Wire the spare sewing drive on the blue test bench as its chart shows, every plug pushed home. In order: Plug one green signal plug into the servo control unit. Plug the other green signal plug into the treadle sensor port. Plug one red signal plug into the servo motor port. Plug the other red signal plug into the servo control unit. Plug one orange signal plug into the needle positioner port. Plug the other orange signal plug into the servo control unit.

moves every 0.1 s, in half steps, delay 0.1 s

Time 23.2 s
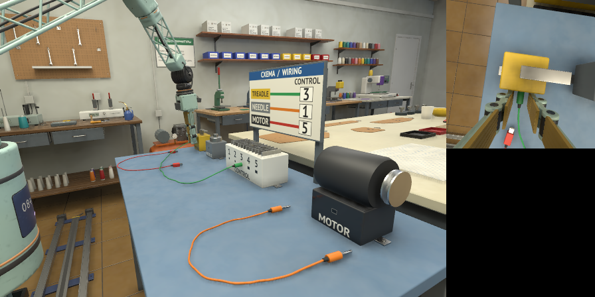C515 R457572584508600504544500410036e409402511

R496494499
R489482497
R484470486500500500524
R479464470
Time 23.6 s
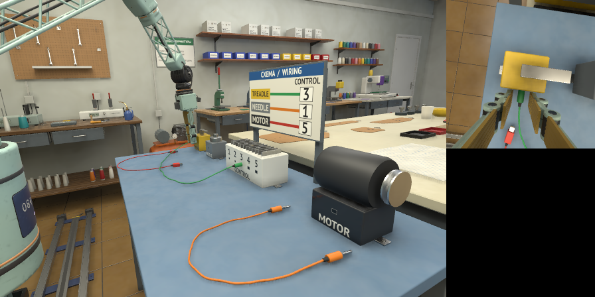C515 R456571584508600504544500410036e409401510

R478470444500502500500
R479478419500506500500
R482488399498510501500
R487492394499510502500
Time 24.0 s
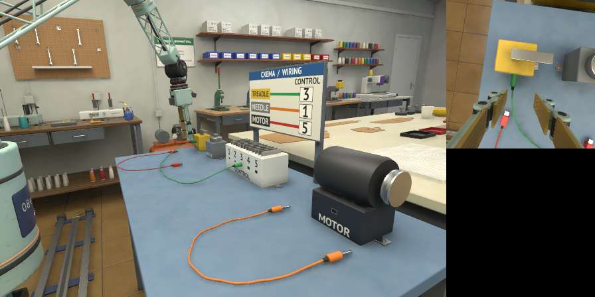C515 R451565573509599505542501409060e406391503

R487496392497510503500
R487498387497512503500
R488500389496512501500
R488502389496512501500
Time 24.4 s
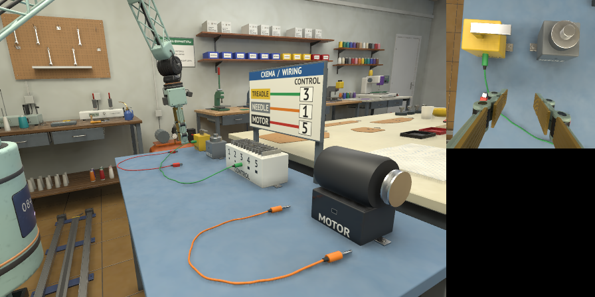C515 R448564551509599505535502406060e406381493

R488504389494510502500
R488508391494510502500
R491516399496510501500
R490528411496510501500
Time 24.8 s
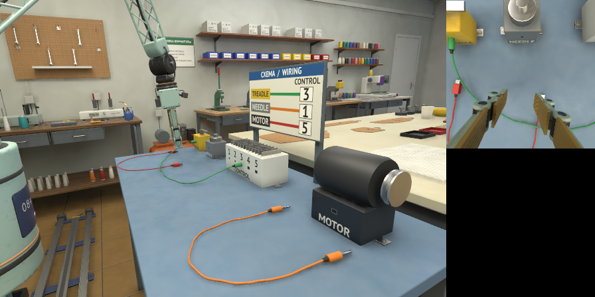C515 R446564528509599504528501404060e408374483

R493536436
R497540466
R501530489
hold
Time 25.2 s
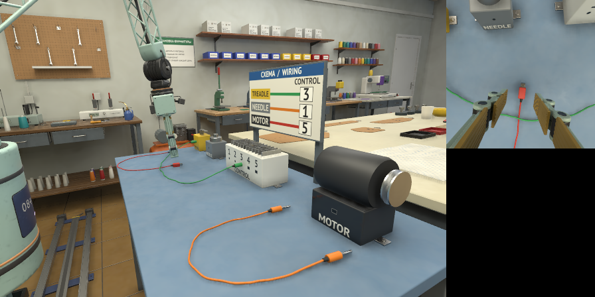C515 R444571515509600504524501403060e413375481

R498502501
hold
hold
R502510499500500500476
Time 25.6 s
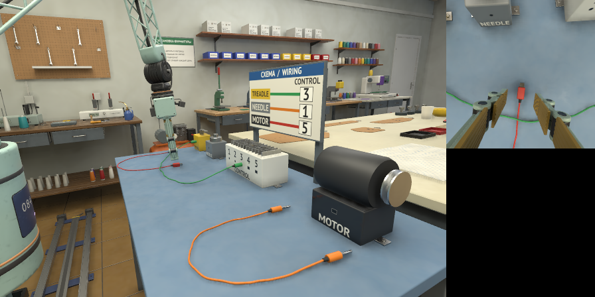C515 R444573514509600502524500403060e413377483

R502522499
R502538499500498500500
R500544500
R500540500
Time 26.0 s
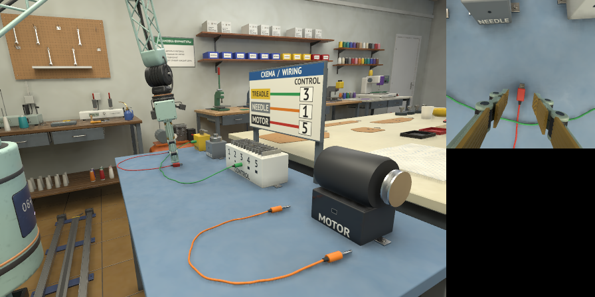C515 R445577514509600502525500403049e415380485

R501528502
R500512500
hold
R502504501500500500490
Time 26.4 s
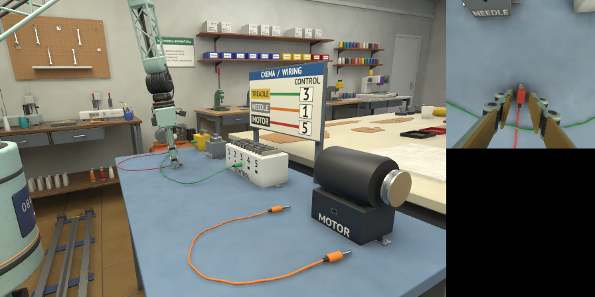C515 R444583514509600502525500403036e418384488

R502504501500500500490
R502504501500500500490
R502504501500500500470
hold
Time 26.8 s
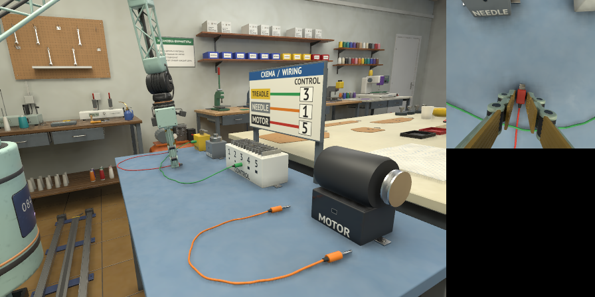C515 R444583514508600502525500403026e418385488

hold
hold
hold
hold
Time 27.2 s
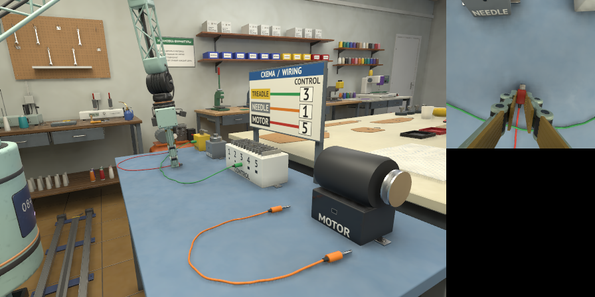C515 R444583514508600502525500403017e418385488

hold
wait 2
R509488504
R518472505
R532452495500506500500
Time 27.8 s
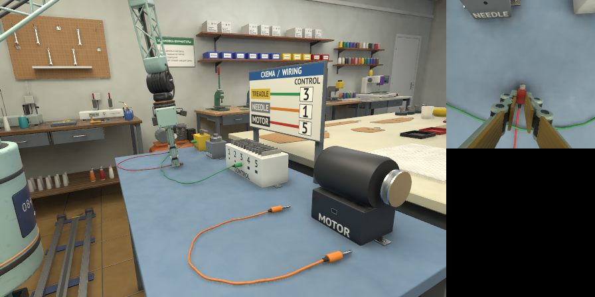C515 R445582515509600502525500403017e418384488

R544446479500514500500
R556448449500522500500
R565458426500528500500
R567466411500530500500
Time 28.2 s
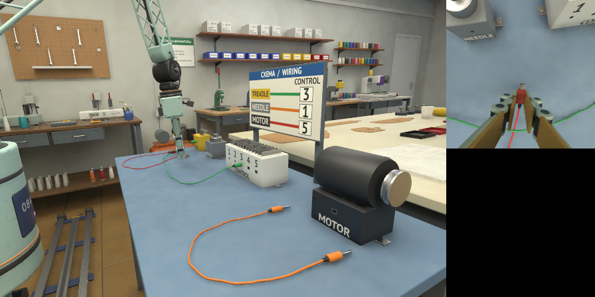C515 R455571508509600502514500401017e419377479

R565470405498530501500
R563474406498530499500
R563476404496530499500
R563478404495530497500
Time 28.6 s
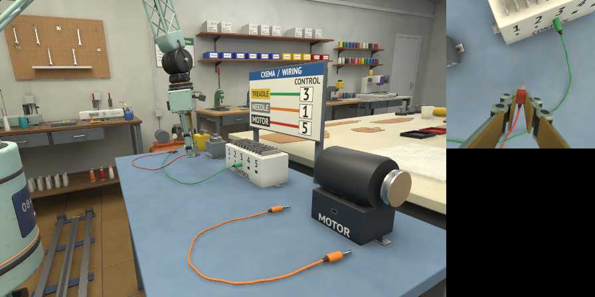C515 R469565489508600501492502400017e427372462

R564478403495530497500
R564476403498530499500
R564476403498530499500
R563478404496530499500
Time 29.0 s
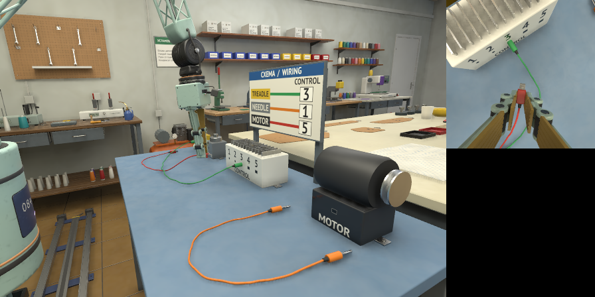C515 R482560469508600499471502404017e433369448

R563480404496530499500
R564482401496530499500
R566484401495530497500
R566488403495522497500
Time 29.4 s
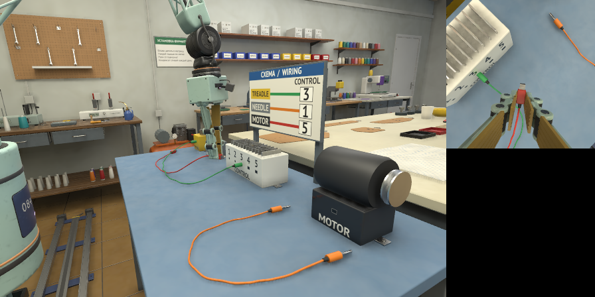C515 R493557451506600498453501412017e438367433

R566494403
R563498406497492497500
R562502410497478497500
R559504415497466497500
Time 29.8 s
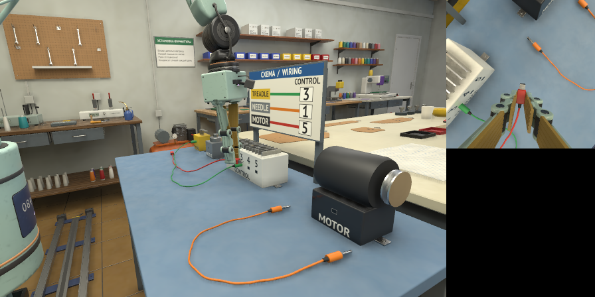C515 R508555429507600497449501414017e444368419

R558508417497460497500
R555510420497460497500
R555512420497460497500
R555514420498460499500
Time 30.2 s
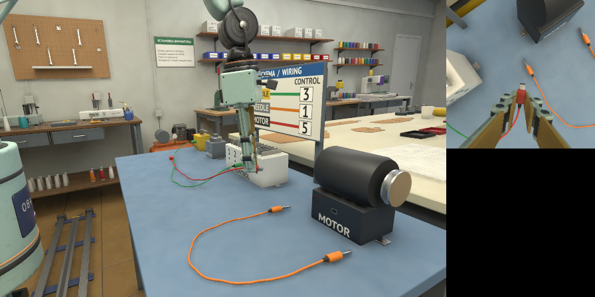C515 R519557412508600499474501404017e450371407

R557516420498460499500
R557514420498460499500
R555514420497460497500
R555514422497460497500
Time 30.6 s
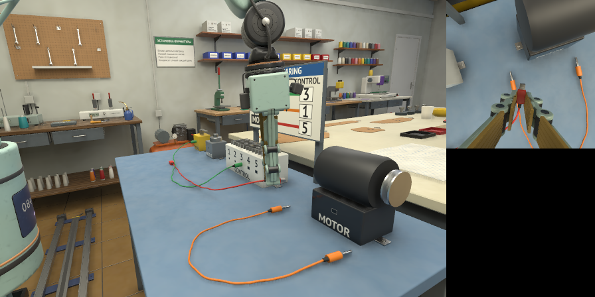C515 R531560396507600501503501400017e457377395

R555516422499462496500
R558522424499462496500
R556526426499462496500
R552534446497468497500
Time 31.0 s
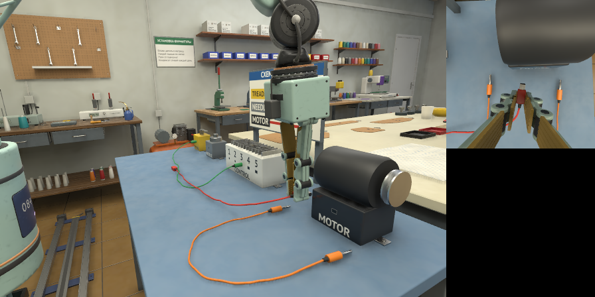C515 R543563380507600504531501405017e464384384

R543540467497478497500
R535538490497488497500
R526530505
R515516510
